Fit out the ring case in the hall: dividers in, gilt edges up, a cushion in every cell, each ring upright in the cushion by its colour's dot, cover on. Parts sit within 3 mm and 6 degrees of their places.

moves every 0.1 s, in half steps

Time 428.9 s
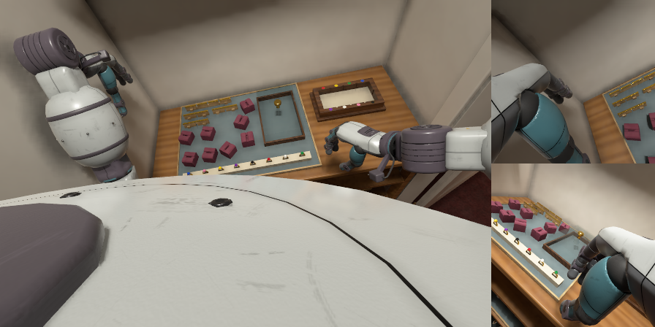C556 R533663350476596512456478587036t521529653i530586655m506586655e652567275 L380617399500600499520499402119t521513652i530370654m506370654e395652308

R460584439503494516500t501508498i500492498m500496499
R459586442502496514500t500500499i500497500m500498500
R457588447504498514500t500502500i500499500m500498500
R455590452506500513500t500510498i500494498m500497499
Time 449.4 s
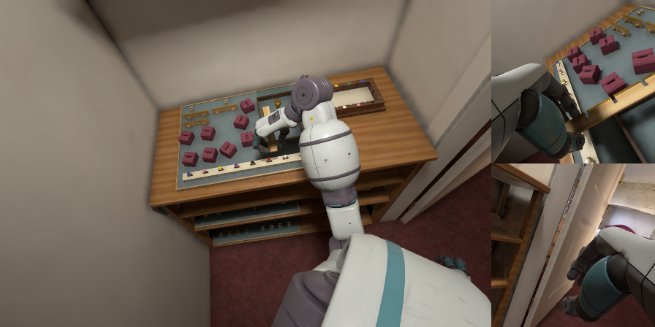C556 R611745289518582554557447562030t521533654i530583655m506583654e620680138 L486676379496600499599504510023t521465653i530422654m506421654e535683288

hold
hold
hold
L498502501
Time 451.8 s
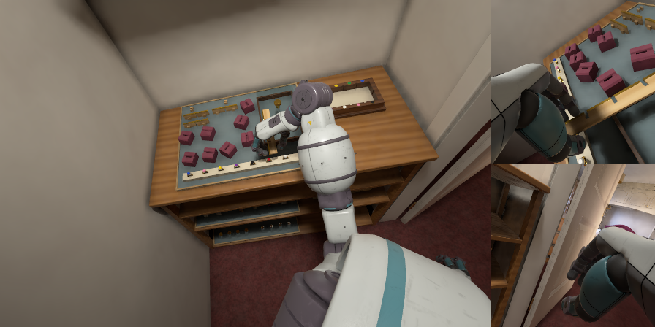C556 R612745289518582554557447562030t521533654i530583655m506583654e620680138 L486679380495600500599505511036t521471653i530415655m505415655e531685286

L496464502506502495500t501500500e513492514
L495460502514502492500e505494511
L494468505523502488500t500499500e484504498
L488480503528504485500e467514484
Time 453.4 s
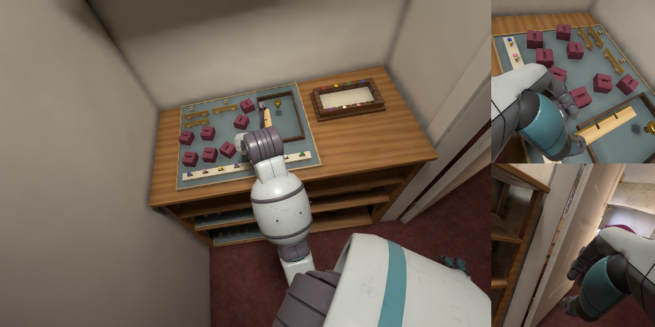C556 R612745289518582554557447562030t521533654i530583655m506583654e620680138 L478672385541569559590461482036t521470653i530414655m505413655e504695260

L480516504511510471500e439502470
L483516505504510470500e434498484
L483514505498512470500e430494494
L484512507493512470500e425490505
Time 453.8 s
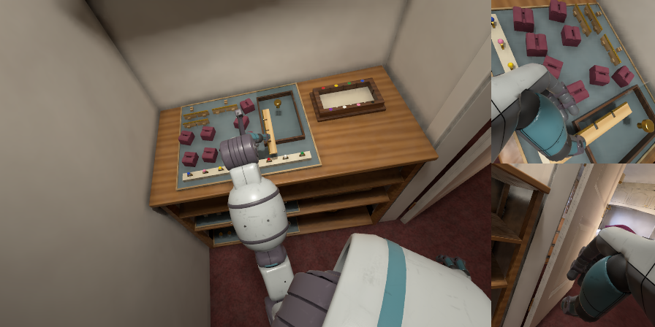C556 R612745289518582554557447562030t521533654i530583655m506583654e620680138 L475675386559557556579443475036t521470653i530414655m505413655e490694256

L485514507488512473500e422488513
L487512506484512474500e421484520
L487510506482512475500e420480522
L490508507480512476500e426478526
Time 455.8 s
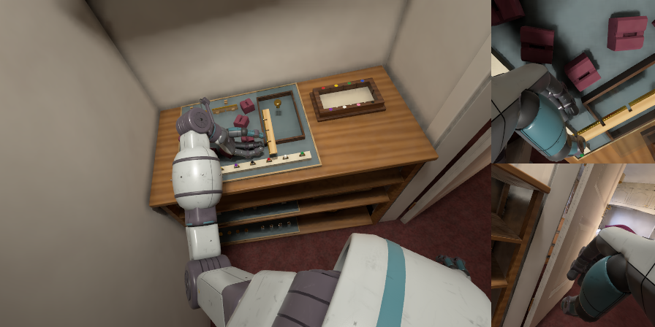C556 R612745289518582554557447562030t521533654i530583655m506583654e620680138 L475681389595528510528404503036t521470653i530414655m505413655e440674275

hold
L516500502e486490498
L532500503498500501500e472482495
L538500501e465476496
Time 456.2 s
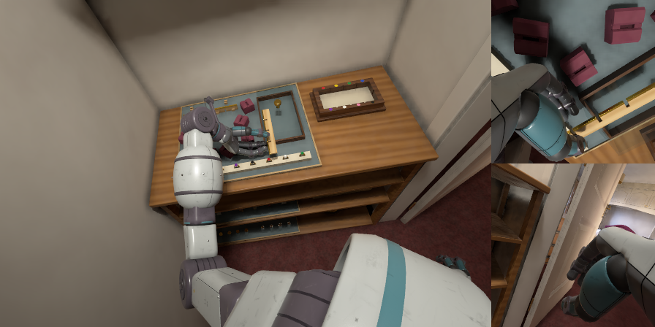C556 R612745289518582554557447562030t521533654i530583655m506583654e620680138 L479681389595529510528404504036t521470653i530414655m505413655e437672274

L533502501e466478498
L520500500e478484499
hold
hold
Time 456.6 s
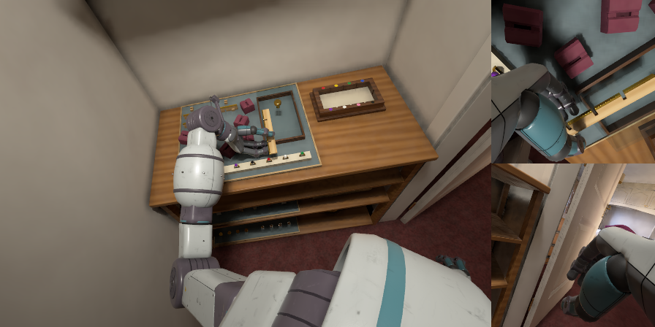C556 R612745289518582554557447562030t521533654i530583655m506583654e620680138 L482681389595529510529404504036t521470653i530414655m505413655e433668274

L500502500
hold
hold
L500498500500502500500t500496500i500504500m500504500
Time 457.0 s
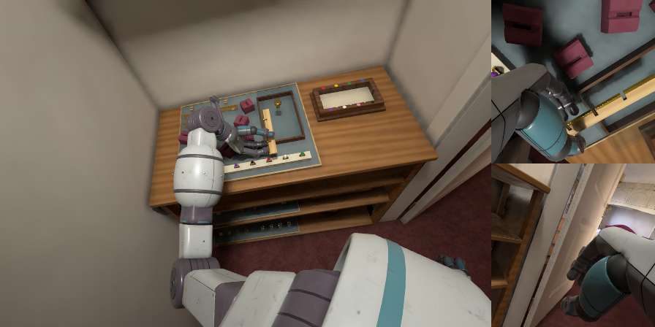C556 R612745289518582554557447562030t521533654i530583655m506583654e620680138 L482681389595529510528404504036t521470653i530414655m505413655e433669274

L500498500502502499500t500495500i500506500m500506500
Lt500495500
L500500500500502500500t500495500i500506500m500506500
Lt500496500i500506500m500506500
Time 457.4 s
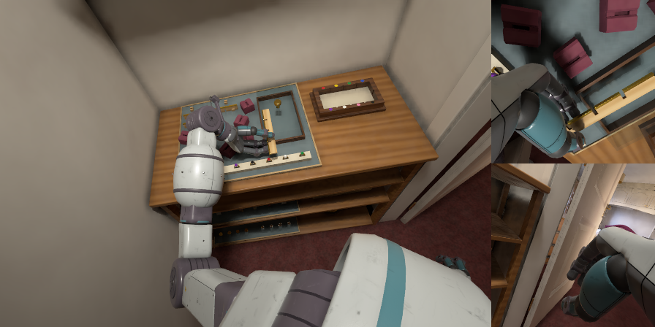C556 R612745289518582554557447562030t521533654i530583655m506583654e620680138 L482680389596528508528404502022t521464653i530422655m505421655e433668274

L500500500500498500500t500496500i500506500m500506500
L500502500500498500500t500495500i500506500m500506500
Lt500495500i500506500m500506500
Lt500495500i500506500m500506500
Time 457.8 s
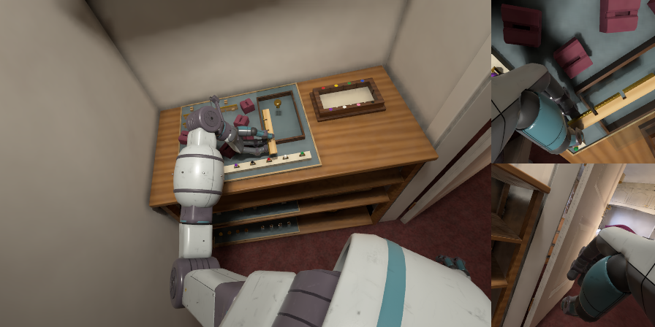C556 R612745289518582554557447562030t521533654i530583655m506583654e620680138 L482681389595528509528404503009t522458653i530429655m505429655e433669274

Lt500495500i500507500m500506500
Lt500495500m500506500
L500498500500502500500t500495499i500504499
Lt500491497i499507497m501503498e489492500
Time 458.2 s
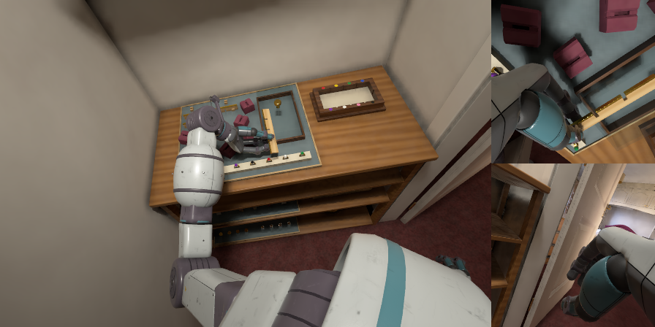C556 R612745289518582554557447562030t521533654i530583655m506583654e620680138 L482680389596528509528404502001t522456654i530434655m505434656e432668274

L500496500t502483494i499512495m501505497e481486497
L500494500t502476490i499516493m501507495e476482495
L500490500t502477491e477482497
Lt502477491i499517493m500508496e486488498
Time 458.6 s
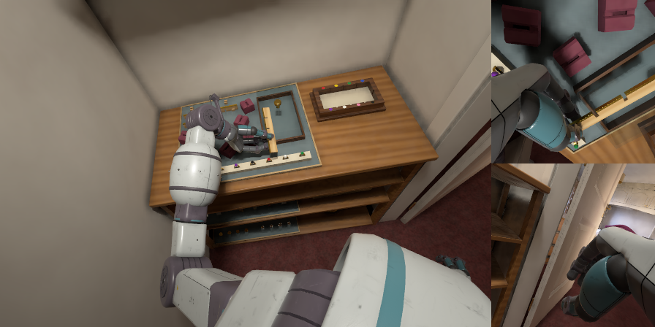C556 R612745289518582554557447562030t521533654i530583655m506583654e620680138 L483679389596528509528404502000t522454653i531435655m506434654e428665274

hold
hold
hold
L499482498504502500500
L497464499512504501500
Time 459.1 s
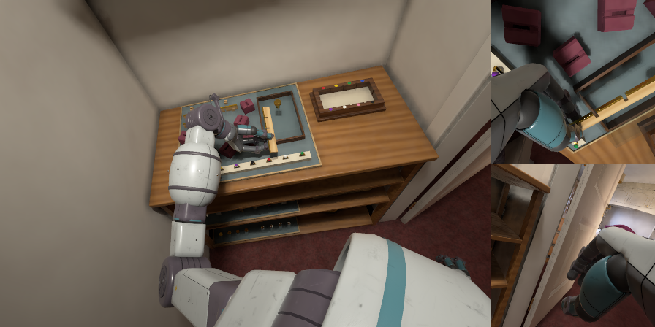C556 R612745289518582554557447562030t521533654i530583655m506583654e620680138 L482678389596528508528404501000t522454653i531435655m505434654e427664274

L497464499522508501500
L497476499529512502500
L497482499533514501500
L497480499534516502500
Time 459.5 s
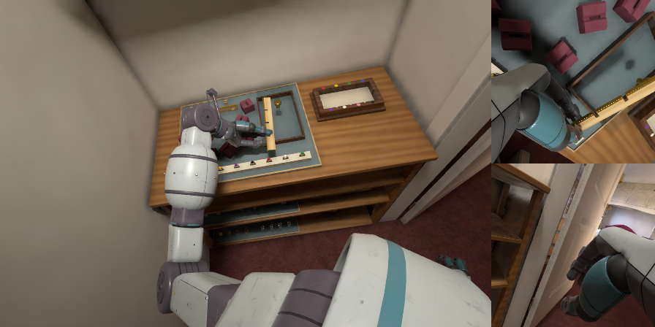C556 R612745289518582554557447562030t521533654i530583655m506583654e620680138 L482672389596528506529406480000t522454653i531435655m505434654e427665270

L499482498534514502500
L502480499534514502500
L502482499535514504500
L502482499535514504500
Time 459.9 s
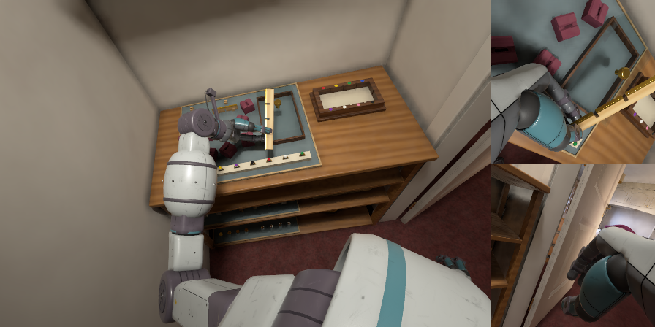C556 R612745289518582554557447562030t521533654i530583655m506583654e620680138 L482668389595530502528415454000t522454653i531435655m505434654e428667266

L504484500535512504500
L507482501536510506500
L509482500534510507500
L511484500534512507500
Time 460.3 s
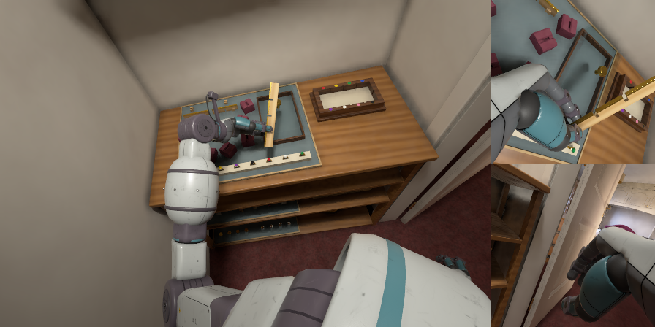C556 R612745289518582554557447562030t521533654i530583655m506583654e620680138 L483664389594534502526431432000t522454653i531435655m505434654e430669262

L513482501535512509500
L514484502535510511500
L517484503535508511500
L521486502534508511500
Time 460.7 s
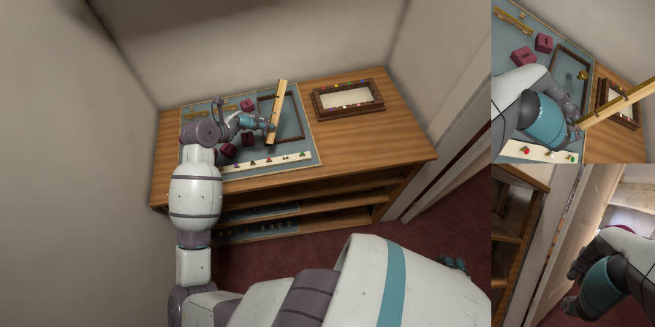C556 R612745289518582554557447562030t521533654i530583655m506583654e620680138 L486661389591541503524453415000t522454653i531435655m505434654e433672258

L523486503534506511500
L527488506532506514500
L529488507533506516500
L535488509533504516500
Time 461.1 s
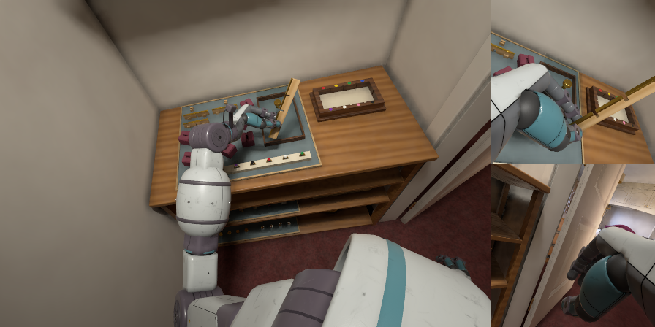C556 R612745289518582554557447562030t521533654i530583655m506583654e620680138 L491659391586549510523477405000t522454653i531435655m505434654e436674256

L539492509531502517500
L542494512530502519500
L546496515531500521500
L551500517529498522500
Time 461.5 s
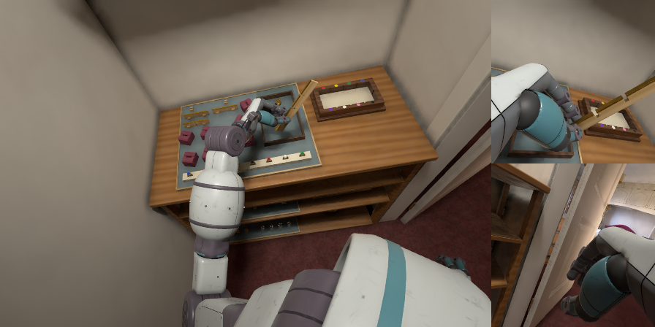C556 R612745289518582554557447562030t521533654i530583655m506583654e620680138 L500658394579558521523503403000t522454653i531435655m505434654e440677255

L557502520526496524500
L563502524525496526500
L570508530522494530500
L575512537518492531500
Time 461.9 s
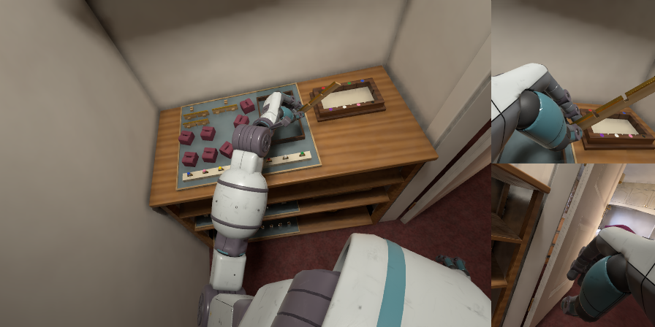C556 R612745289518582554557447562030t521533654i530583655m506583654e620680138 L512659400566567534523525406000t522454653i531435655m505434654e450682259

L579516544513492534500e580528552
L581520549508492534500
L581524558502492534500t503477491
L578526562496492535500
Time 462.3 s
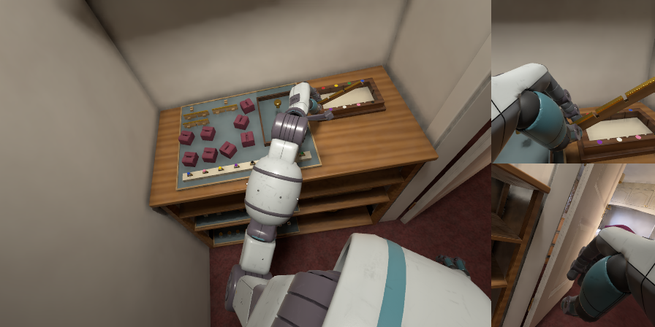C556 R612745289518582554557447562030t521533654i530583655m506583654e620680138 L528664410546579541520536409000t522454653i531435655m505434654e466687272

L570528565489492535500
L567528567485494535500
L559528568482496532500
L549528566478496529500
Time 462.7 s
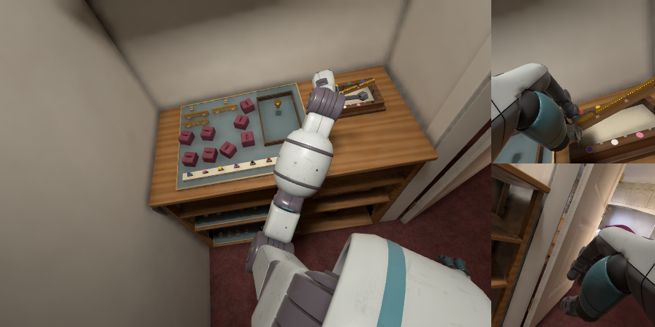C556 R612745289518582554557447562030t521533654i530583655m506583654e620680138 L542670424523591534515531406000t522454653i531435655m505434654e481683293

L542528565475498528500
L537524564475502527500
L532522562474504525500
L527524556473504523500
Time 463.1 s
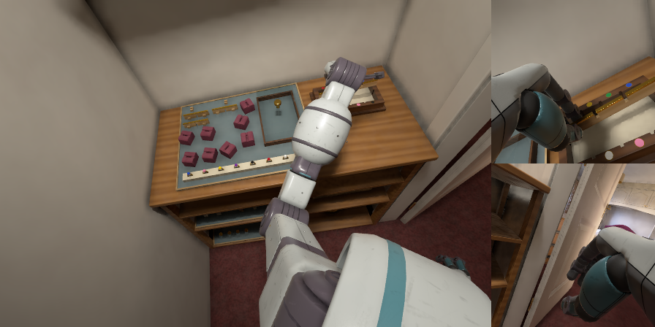C556 R612745289518582554557447562030t521533654i530583655m506583654e620680138 L549677437504599516510516402000t522454653i531435655m505434654e493674313

L517526538481502517500
L508526518492502508500
L502518504
L500504500502500499500
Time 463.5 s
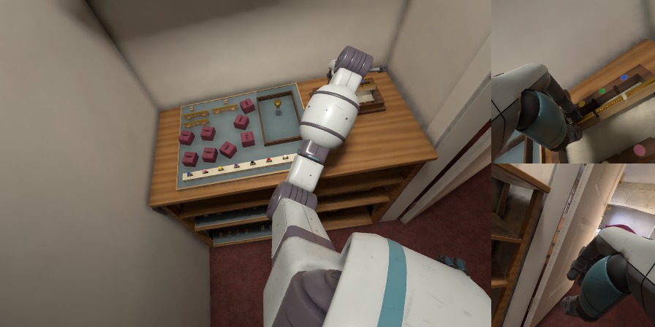C556 R612745289518582554557447562030t521533654i530583655m506583654e620680138 L551682442496600507508507401000t522454653i531435655m505434654e498669320

hold
L500500500
hold
L500500500500498500500
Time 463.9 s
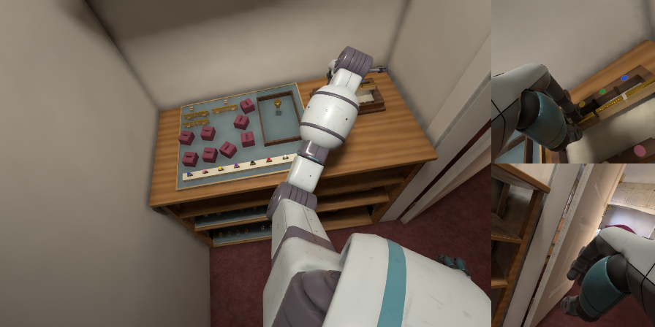C556 R612745289518582554557447562030t521533654i530583655m506583654e620680138 L551682442496600508508508401000t522454653i531435655m505434654e498669320

L500504500498498501500
L502506499
L500506500
L500508500
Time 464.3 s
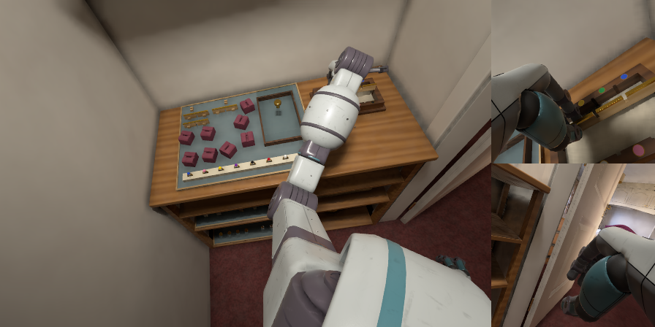C556 R612745289518582554557447562030t521533654i530583655m506583654e620680138 L551683442495600507509507401000t522454653i531435655m505434654e498669320

L500508500
L502508499
L504508500
L503508501
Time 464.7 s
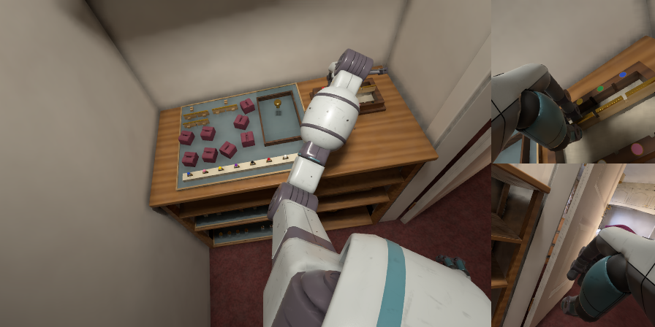C556 R612745289518582554557447562030t521533654i530583655m506583654e620680138 L551684442495600507509507401000t522454653i531435655m505434654e498669320

L500508500
L500508500501500497500
L500508500
L497506499501500497500
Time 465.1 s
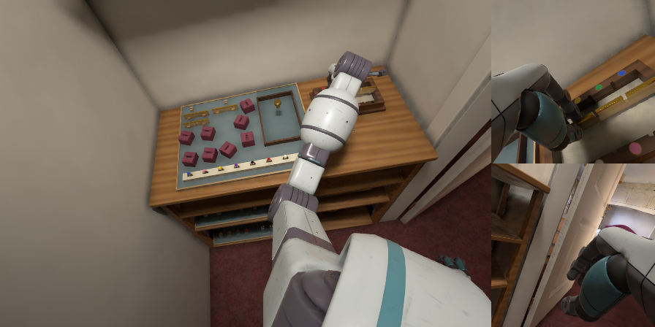C556 R612745289518582554557447562030t521533654i530583655m506583654e620680138 L551686442497600507509507401000t522454653i531435655m505434654e498670319

L497506499500500496500
L497510499
L500512500
L500512500t504477492i498517493
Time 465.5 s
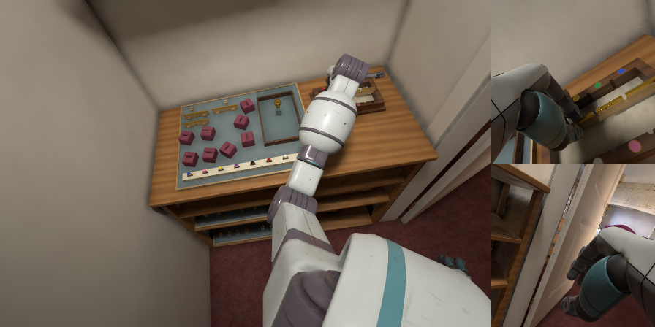C556 R612745289518582554557447562030t521533654i530583655m506583654e620680138 L551688442498600507509507401000t522454653i531435655m505434654e498671318

L500510500
L500510500e494500501
L500510500
L500510500
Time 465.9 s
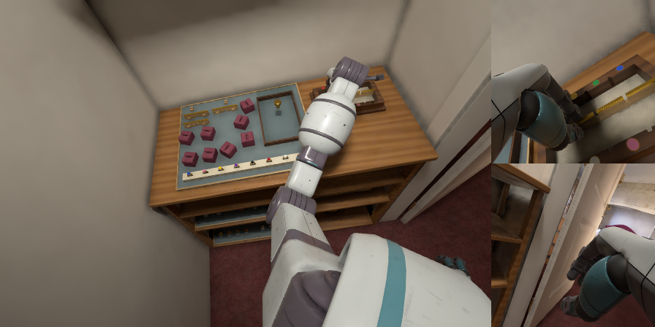C556 R612745289518582554557447562030t521533654i530583655m506583654e620680138 L551690442498600507509507401000t522454653i532435655m505434654e497671318

L500510500
L500508500
L500504500
hold
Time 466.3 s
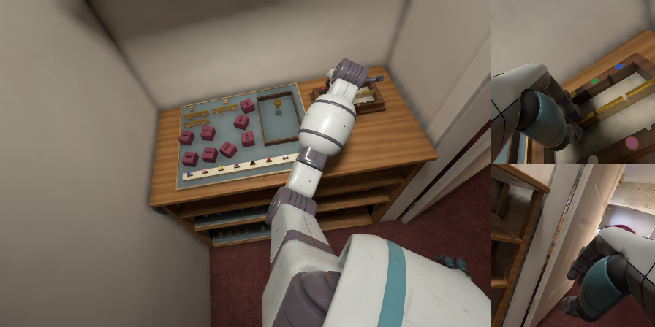C556 R612745289518582554557447562030t521533654i530583655m506583654e620680138 L551691442499600507509507401000t522454653i532435655m505434654e497671317

hold
Lt502488496i498509496m501504498
L500502500t500499500i500501500m500501500
Lt500501500i500499500m500499500
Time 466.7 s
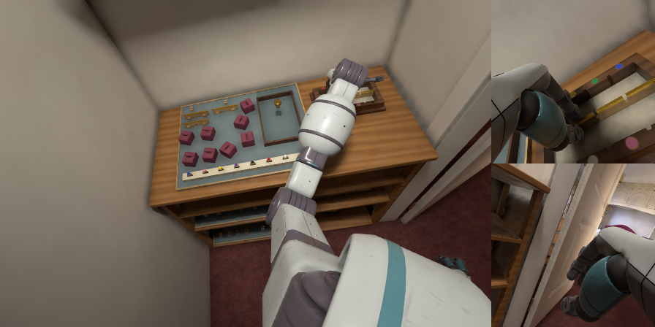C556 R612745289518582554557447562030t521533654i530583655m506583654e620680138 L551691442499600507509507401001t522455653i531435655m505434655e497671317

hold
Lt500500499i500499500m500499500
Lt500501500i500499500m500499500
Lt500504500i501495500m500494500
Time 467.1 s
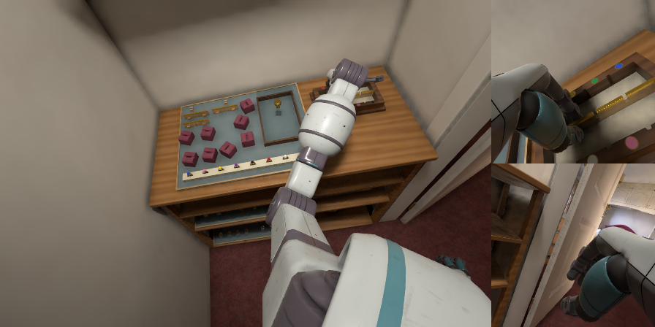C556 R612745289518582554557447562030t521533654i530583655m506583654e620680138 L551692442498600507509507401004t522457653i532433655m505432655e497671317

L498496501t500509500i500488499m500490500
L494478501t500509500i499488500m500489500
L482456499t500505500i498492500
L453446497t499500500
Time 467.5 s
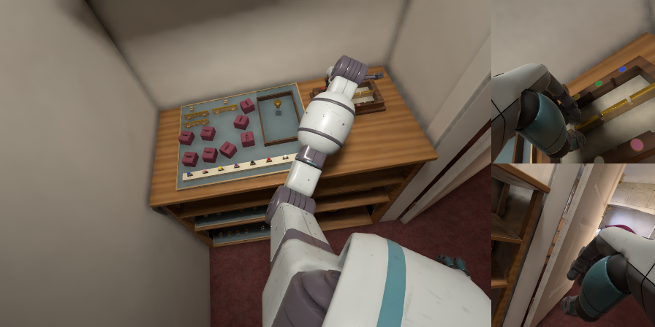C556 R612745289518582554557447562030t521533654i530583655m506583654e620680138 L550687442498600507509507401024t522466653i531421655m505421655e496671318

L425446494501500502500t500498500
L407446493m501500500
L403446493
L401452494498498501500
